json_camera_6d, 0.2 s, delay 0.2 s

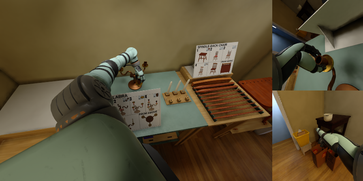R 648 656 35, 57 5 82, 65 58 -49, 0, tips 54 81 67, 19 68 88, 4 70 94. L 24 -83 830, 0 62 79, -70 -57 44, 32, tips 14 -18 105, 21 -62 105, 5 -62 105. Base. Head 54 50. Camera 787, 0 -64 -77
{"right": {"position": [0.648, 0.656, 0.035], "rotation": [0.502, -0.812, -0.297, 0.653, 0.581, -0.486], "gripper": 0.000, "thumb": [0.054, 0.081, 0.067], "index": [0.019, 0.068, 0.088], "middle": [0.004, 0.070, 0.094]}, "left": {"position": [0.024, -0.083, 0.830], "rotation": [-0.717, 0.546, -0.432, -0.697, -0.566, 0.441], "gripper": 0.032, "thumb": [0.014, -0.018, 0.105], "index": [0.021, -0.062, 0.105], "middle": [0.005, -0.062, 0.105]}, "base": [0.000, 0.000, 0.000], "head": [0.943, 0.873]}

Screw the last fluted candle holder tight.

{"right": {"position": [0.648, 0.656, 0.035], "rotation": [0.502, -0.812, -0.296, 0.653, 0.581, -0.486], "gripper": 0.000, "thumb": [0.054, 0.081, 0.067], "index": [0.019, 0.068, 0.088], "middle": [0.004, 0.070, 0.094]}, "left": {"position": [0.024, -0.083, 0.830], "rotation": [-0.593, 0.629, -0.503, -0.805, -0.470, 0.362], "gripper": 0.035, "thumb": [0.013, -0.016, 0.105], "index": [0.020, -0.063, 0.105], "middle": [0.005, -0.063, 0.105]}, "base": [0.000, 0.000, 0.000], "head": [0.942, 0.873]}
